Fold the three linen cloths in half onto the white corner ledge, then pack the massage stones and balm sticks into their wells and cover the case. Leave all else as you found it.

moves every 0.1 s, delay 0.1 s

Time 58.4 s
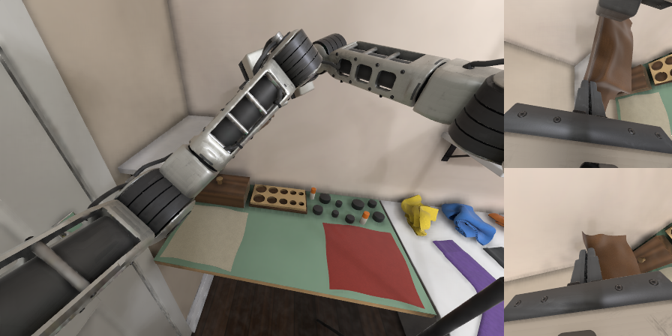C534 R517528410464543583542587473002e571514301 L495528376465543583542586473002e465546300 E500534

B500500522
L498500500 B500500538
R497500500 B500500551
B500500561
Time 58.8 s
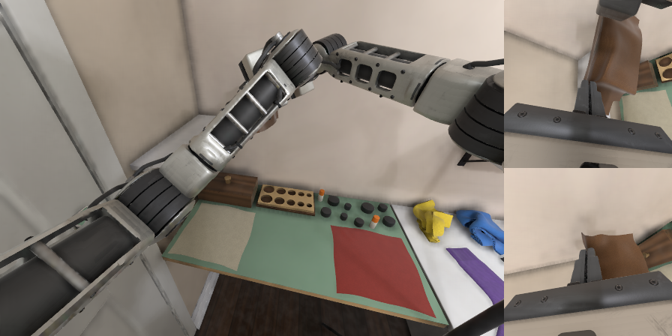C534 R517528409464543583542587473002e571515301 L495528376465543583542586473002e464546300 E500534

L499500499 B500500567
R499500501 L499500499 B500500568
B500500564
R500500500 B500500556
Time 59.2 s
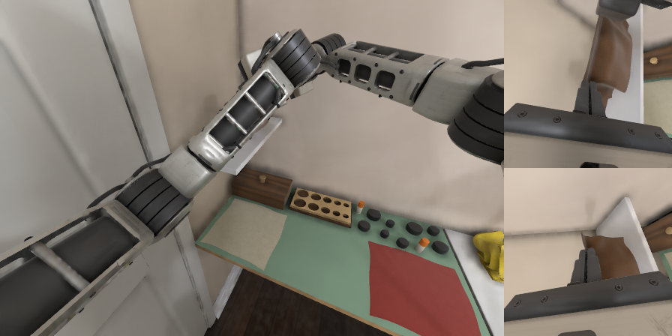C534 R517528410464543583542587473002e568515303 L495528376465544583542586473002e462547299 E500534

B500500545
R502499500 B500500530
R502499500 L502500500 B500500514
R504500500 L503500500
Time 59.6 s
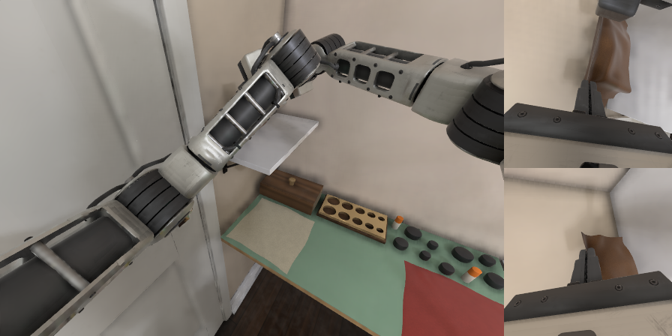C534 R517528410465543583542586473002e571514301 L495528376465544583542586473002e464547300 E500534

R503500500
hold
L499500500500500500500
hold
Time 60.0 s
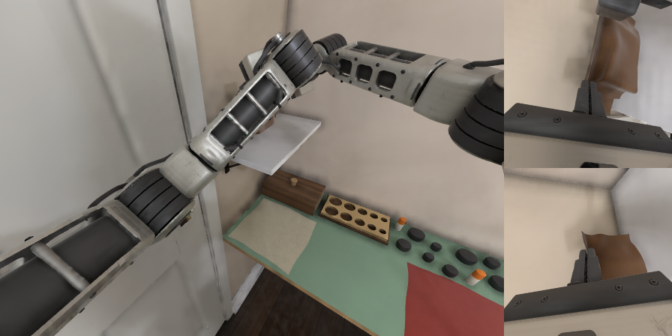C534 R517528410464543583542587473002e571515301 L495528376465543583542586473002e465546300 E500534

hold
hold
hold
R501502501 L500502500
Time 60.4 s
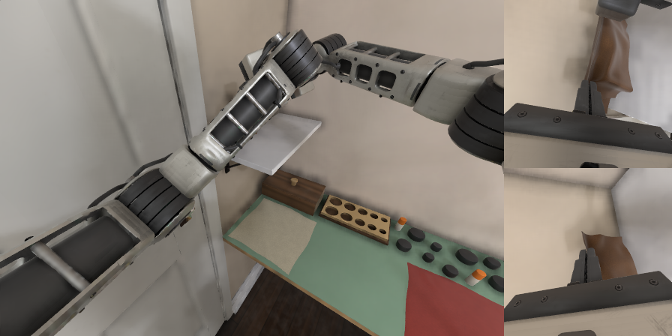C534 R517528410464543583542587473002e571515301 L495528376465543583542586473002e465546300 E500534

R502504501 L501504500
R504506502 L502506499
R506508502500501500500 L503508499
R507509503 L503508499500501501500
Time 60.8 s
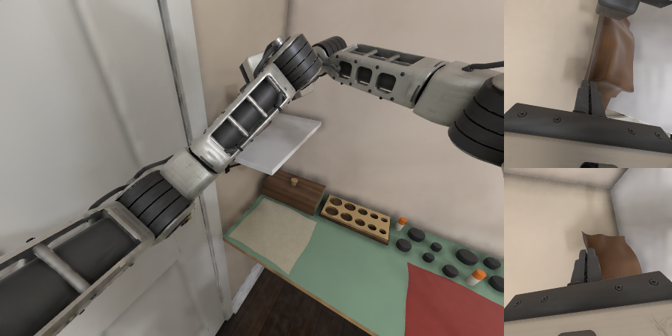C534 R518530410464543583542587473002e572516301 L496530376465543583542586473002e465548300 E500534

R507509503500501500500 L502508499
R506507503 L501507499
R505505503 L501505498
L500502498
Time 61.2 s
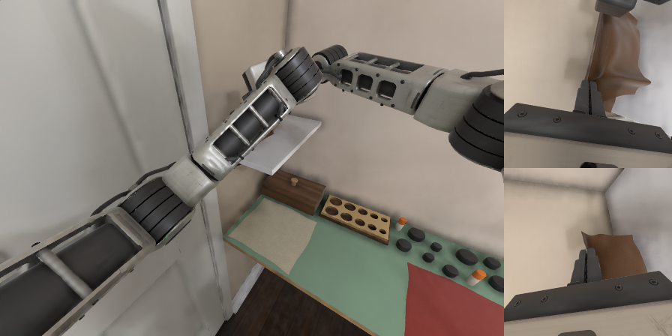C534 R520533410465543583542587473002e573517301 L497533376466543584541587472002e465550299 E500534

hold
hold
hold
hold
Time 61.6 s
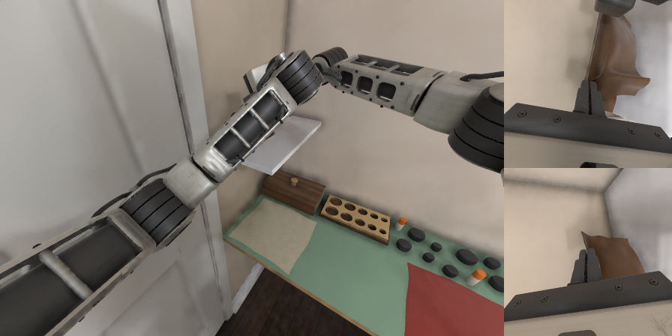C534 R520533411464543583542587473002e573517301 L497533376466543584541587472002e465550299 E500534

hold
hold
hold
hold
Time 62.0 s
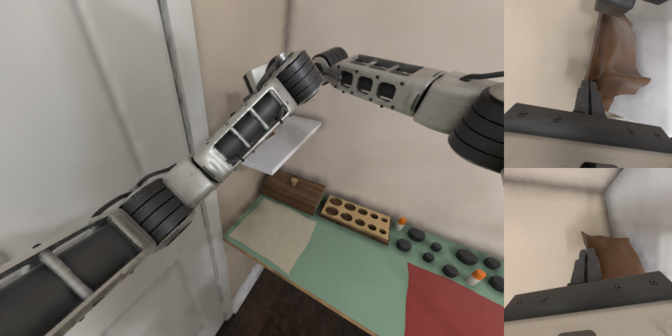C534 R520533411464543583542587473002e573517301 L497533376466543584541587472002e465550299 E500534

hold
hold
hold
hold
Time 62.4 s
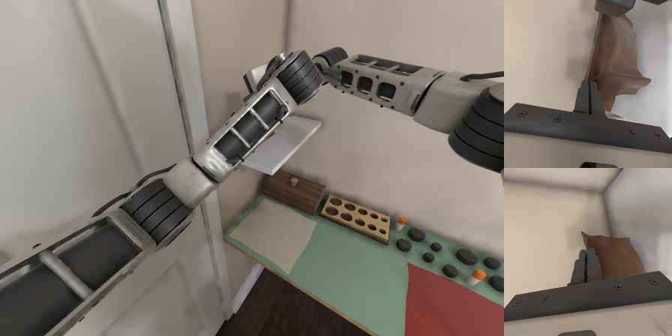C534 R520533411464543583542587473002e573517301 L497533376466543584541587472002e465550299 E500534

hold
hold
hold
hold
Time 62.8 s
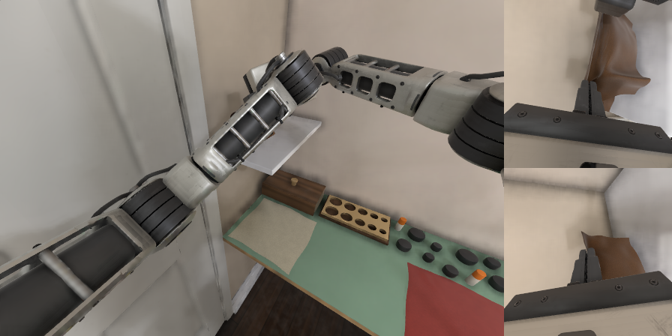C534 R520533411464543583542587473002e573517301 L497533376466543584541587472002e465550299 E500534

hold
R501500502500502500500 L497500501499498500500
R499501502 L496501504499497499500
R498501502 L497501505
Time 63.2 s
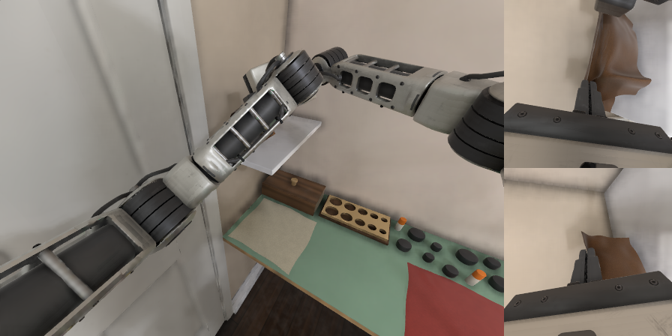C534 R519534411465543583542587472002e572517302 L497534377465544583542586472002e465549299 E500534

R497501502 L497501505500500500500
R495501501501501500500 L497500505
R494501501 L497501505
R496500500500501500500
